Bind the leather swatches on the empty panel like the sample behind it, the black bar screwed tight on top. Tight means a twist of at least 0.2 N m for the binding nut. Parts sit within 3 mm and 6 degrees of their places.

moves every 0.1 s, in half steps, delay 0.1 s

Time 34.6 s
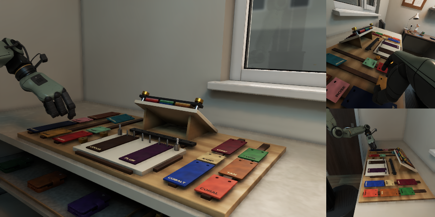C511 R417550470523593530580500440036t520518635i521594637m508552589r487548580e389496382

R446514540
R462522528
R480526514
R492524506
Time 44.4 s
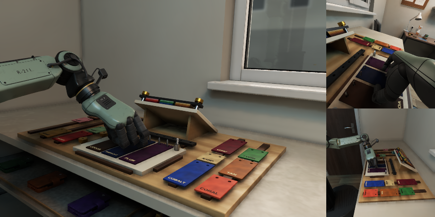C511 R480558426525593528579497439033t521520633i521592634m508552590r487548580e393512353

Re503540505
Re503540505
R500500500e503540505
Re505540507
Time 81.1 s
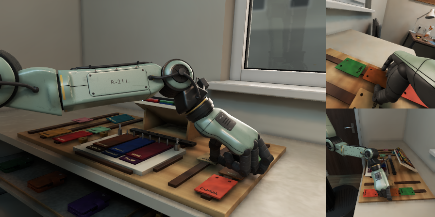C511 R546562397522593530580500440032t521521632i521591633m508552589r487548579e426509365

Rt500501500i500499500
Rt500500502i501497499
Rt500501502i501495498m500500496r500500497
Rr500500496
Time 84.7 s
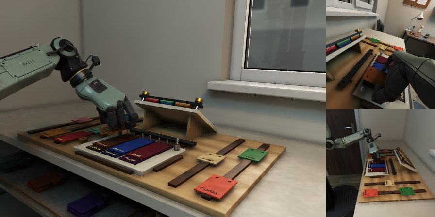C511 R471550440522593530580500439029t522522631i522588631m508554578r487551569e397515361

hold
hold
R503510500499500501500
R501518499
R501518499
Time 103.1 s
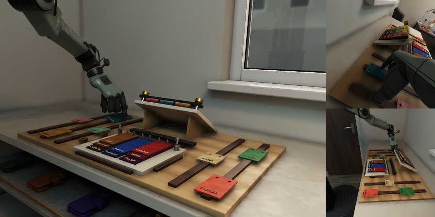C511 R453557518501597526579515441063t519500649i519612650m508552590r487549579e411458443

R507496498e500534482
R503488500e499538480
R500478500i501501500e497540479
R500472500e496536480
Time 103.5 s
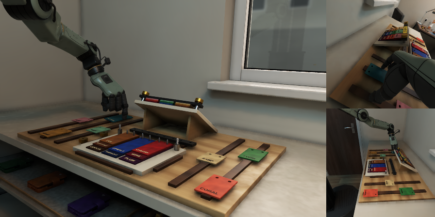C511 R454555517500597526579516441062t519500649i519611650m508552590r487549579e410464439

R500472500t500504500i500496500
R500474500t500507500i500492500
R500482500t500510500i500490498
Rt500510496i500490492
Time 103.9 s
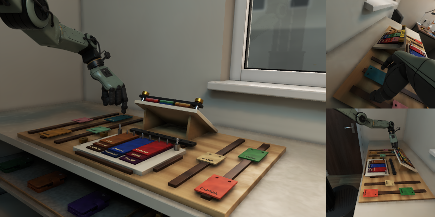C511 R454549517500597526579516441055t520505649i519605650m508552590r487549579e410471435

R500498500t501511489i500494493
Ri501495492
Rt500500497i501497494
Rt500501496i501497495
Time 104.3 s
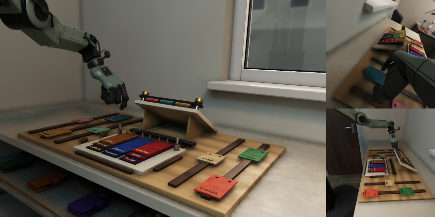C511 R454548517500597526579516441037t521518639i520595641m508552590r487549579e410471435

Rt500504496i500497497m500500499
Rt500504497i500499500e500506500
Rt500500499i500501500m499500500e500520497
Rm500500501e501530496
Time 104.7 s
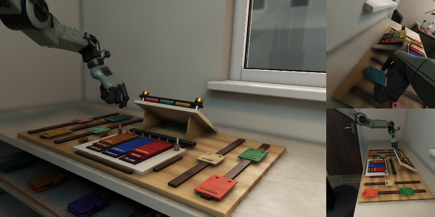C511 R454548517500597526579516441033t521520636i521593637m508552589r487549579e410471435

Rt500499499m500500501e500530497
Re501520499
hold
hold
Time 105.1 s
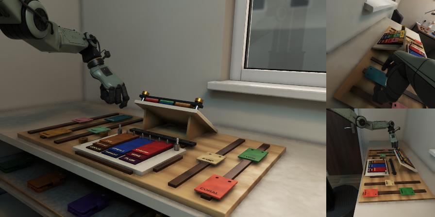C511 R454548517500597526579516441035t521519635i521594637m508552590r487549579e409477434

R501502499
R504506498501500499500
R504512498501500496500
R505516497504502490500
R504516496506502484500
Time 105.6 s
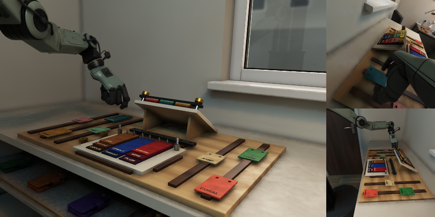C511 R454549517502596526579515441035t521519635i521594637m508552590r487549579e409478434

R504516496507502480500
R503516497507502477500
R503518497509502478500
R504516496507502483500
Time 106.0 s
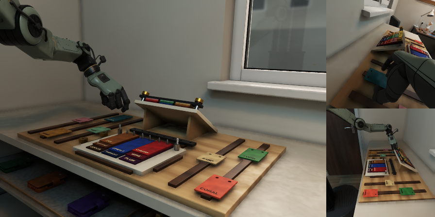C511 R456553516516594531580506440035t521519635i521594637m508552590r487549579e406482431

R504514496505500488500
R503512500504500490500
R501508499
R501506499
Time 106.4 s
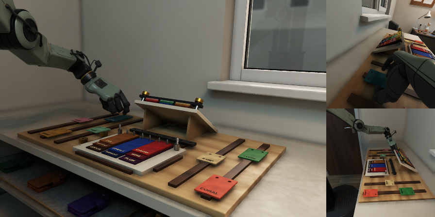C511 R457556516526590535580500440035t521519635i521594637m508552590r487549579e404484430

hold
hold
hold
hold
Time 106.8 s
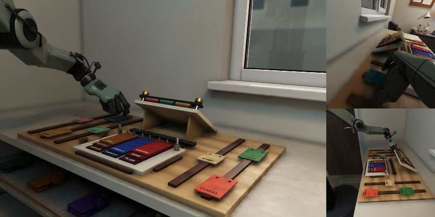C511 R458557516526590535580500439035t521519635i521594637m508552590r487549579e404484430

hold
R504504496
R508510494500498500500
R507514495
R503514497
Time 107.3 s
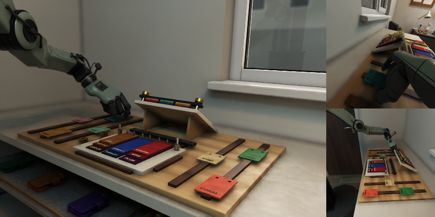C511 R459558515526590535580500440035t521519635i521594637m508552590r487549579e404485429

R499512499
R499512499
R500510500
hold
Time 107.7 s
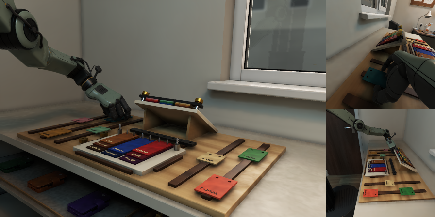C511 R459561515526590535580500440035t521519635i521594637m508552590r487549579e404484429

R500502500
hold
Rt501503494i501497494
Rt501505493i501495493
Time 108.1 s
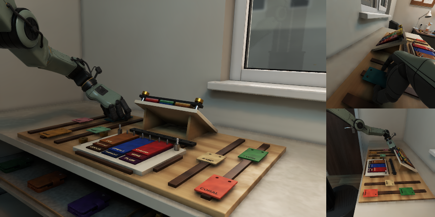C511 R459562515526590535580500440035t521519635i521594637m508552590r487549579e405484430

Ri501495495
Rt501503498i501496498
Rt500498503i500501500
Rt499500502i500498499m500500499r500500499
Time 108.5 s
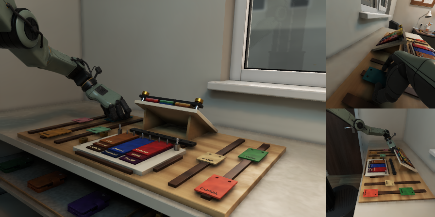C511 R459562515526590535580500440028t522523629i522589631m508552590r487549579e404484430

Rt499502501i500497499m500499496r500500496
Rt500504499i500496499
Rt501504498m500500496r500500496
Rm500500496r500500497
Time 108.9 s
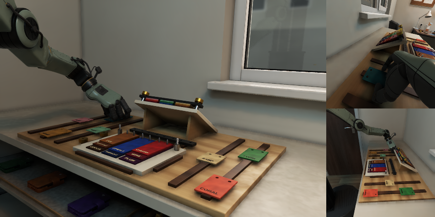C511 R459562515526590535580500440028t521523631i522589630m508552586r487549576e404484430

Rm500500496r500500497
Rt500503499m500500496r500500497
Rm500500496r500501497
hold
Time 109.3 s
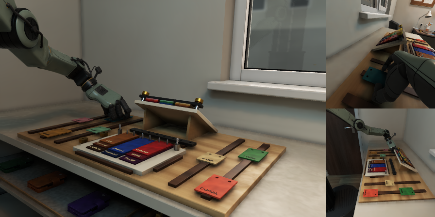C511 R459562515526590535580500440028t522523630i522589630m508552581r487549572e404484430

Rm500501498r500501498
R500496500
R499488499
R495478493
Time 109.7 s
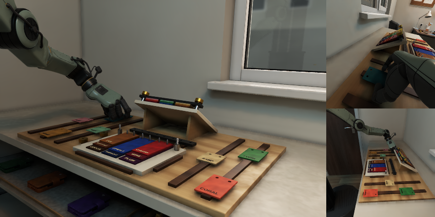C511 R459561515526590535580500440029t522523630i522589630m508553578r487550570e404484430

R489468485
R484466473
R485468460
R486470453
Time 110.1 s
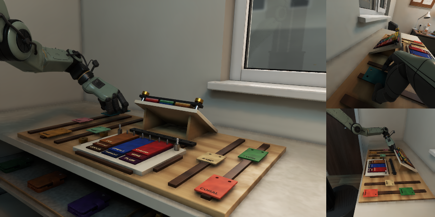C511 R456554511526590535580500440029t522523630i522589630m508553578r487550570e403491423

R498478439
R518490422
R531496410
R538498406
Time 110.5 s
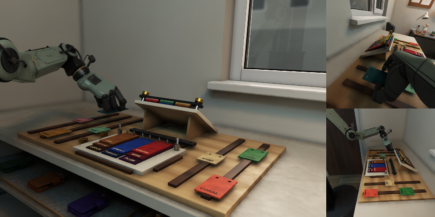C511 R457550496526590535580500440029t522523630i522589630m508553578r487550570e401503408

R541502400
R542502398
R542502398
R542502398
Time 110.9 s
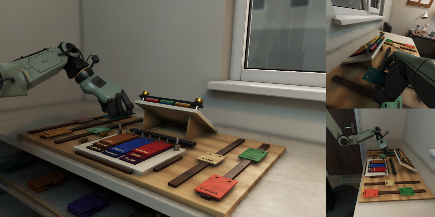C511 R466550474526590535580500441029t522523630i522589630m508553578r487550570e402513389

R541502400499502499500
R541500400
R539500401
R535500409
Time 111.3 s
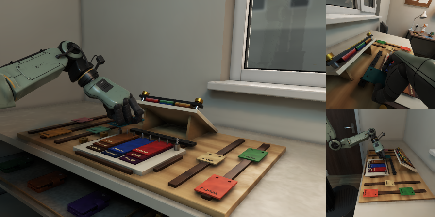C511 R475550451526590535580500440029t522523630i522589630m508553578r487550570e400518371

R532500421
R526500435t499503499i501496498m500501499r500501500
R521502449
R516502464
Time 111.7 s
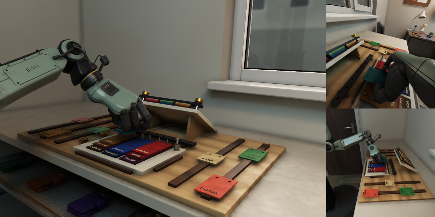C511 R481550435526590535580500440029t522523630i522589630m508553578r487550569e397519359

R510502474
R503502487
R501504496
hold
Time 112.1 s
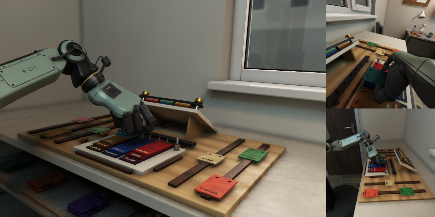C511 R483551430526590535580500440029t521523630i522589630m508554578r487551569e395520356

hold
R500500500
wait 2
R501508501499502501500
R501516501499502504500
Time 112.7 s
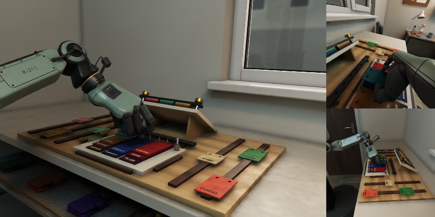C511 R483551430526590534580500440029t521523630i522589630m508554578r487551569e395520356

R501516501
R500512500
R499512499
R500514500
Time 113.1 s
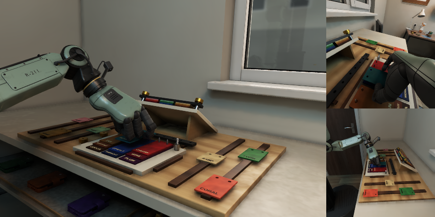C511 R484554430525591534579501439029t521523630i522589630m508554578r487551569e395520356

R500514500
R500514500
hold
hold
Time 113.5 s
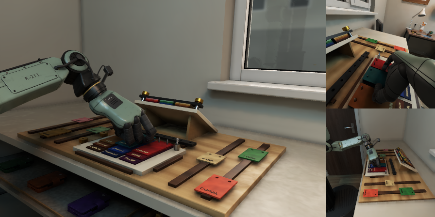C511 R484558430525591534579501439029t521523630i522589630m508554578r487551569e395520356

R500500500
hold
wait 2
R500496500t500501500i500498500
R500494500t501500500i500499500
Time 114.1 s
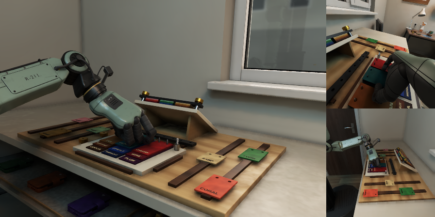C511 R484558430525591534579501439029t521523630i522589630m508554578r487551569e395520356

R500494500t500499501i500501500
Rt499499502i500501502
Rt499498503i500502503
Ri499502504m500499505r500499504
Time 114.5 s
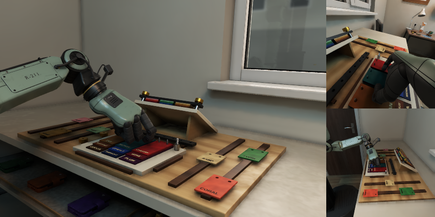C511 R484557430525591534579501439031t521522632i522590631m508554578r487551569e395520356

Ri499502503m500500507r500499506
R500490500t497498502i498503503m500500507r500499507
R501480496t498498502m500500506r500499506
R510472485m500499505r500499504
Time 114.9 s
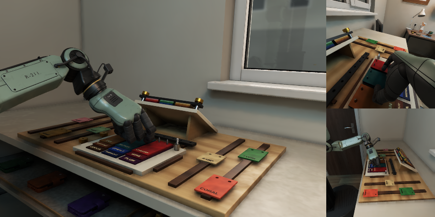C511 R484555430525591534579501439035t519520634i521593636m508553585r487550576e395520356

R522470472t501500501i500500501
R537480455t502500500m500500502
R549490442497500500500m500500501r500500501
R557498430
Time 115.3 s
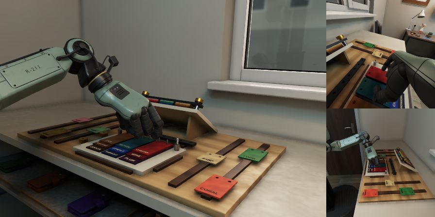C511 R490550422524591534579501439035t520519635i520594637m508553589r487549579e395520355

R561500425497500500500
R562500424
R565498424497502500500
R563500422497502500500
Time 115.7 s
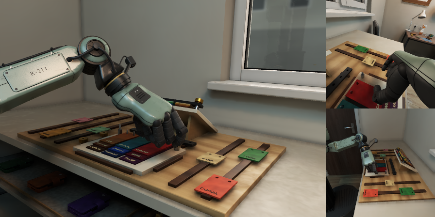C511 R503550406523592533580501440035t521519635i520594637m508552589r487549580e395520354

R563500422497500500500
R563500422497500500500
R563498425496502499500
R559500430
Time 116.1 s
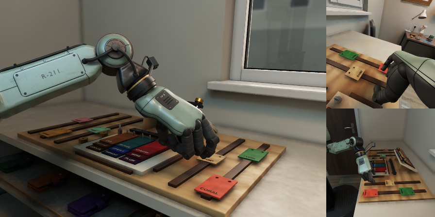C511 R517550389522592531580501440035t521519635i520594637m508552589r487549580e399519355

R553504437497500500500
R539514449
R529522464
R514526481
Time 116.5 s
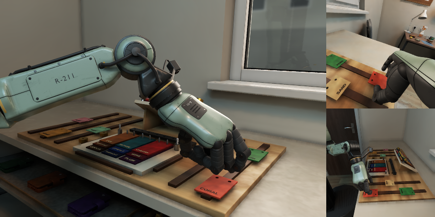C511 R527552376522593530580501440035t521519635i520594637m508552589r487549580e406519356

R507524493
R501516499
R500508500
hold
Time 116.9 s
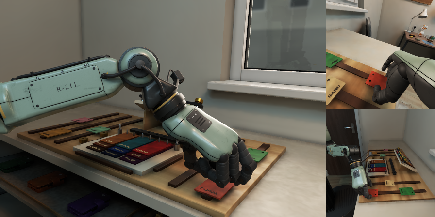C511 R529556374522593530580500440035t521519635i520594637m508552589r487549580e406519356

R499502501
hold
hold
hold
R499510501
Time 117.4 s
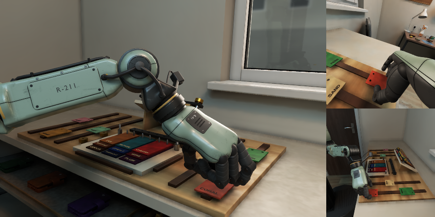C511 R529557375522593530580500440035t521519635i520594637m508552589r487549580e406519356

R496522502
R496522502
R497514500
R500510500
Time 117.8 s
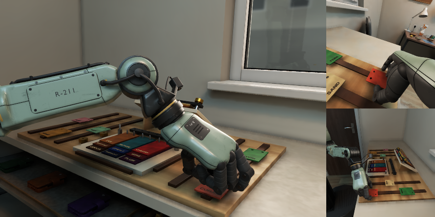C511 R528560375522593530580500440035t521519635i520594637m508552589r487549580e405519355

R501506499
R501502499
hold
Rt500502497i500498497
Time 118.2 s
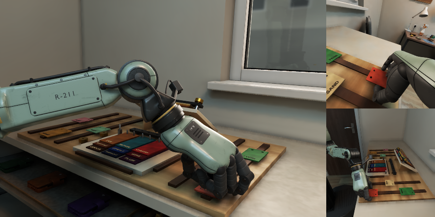C511 R528562375522593530580500440035t521519635i520594637m508552589r487549580e405519355

Rt501505493i501495493
Rt501505494
Rt501504497i501496497
hold
Rt499500501i500498499r500500499
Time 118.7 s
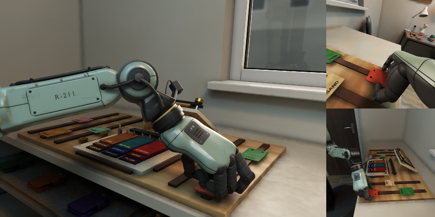C511 R528562375522593530580500440028t522524629i522590631m508552589r487549580e405519355

Rt500502501i501496499m500500496r500500496
hold
Rt500503499m500500496r500500496
Rt500504498m500500496r500500497
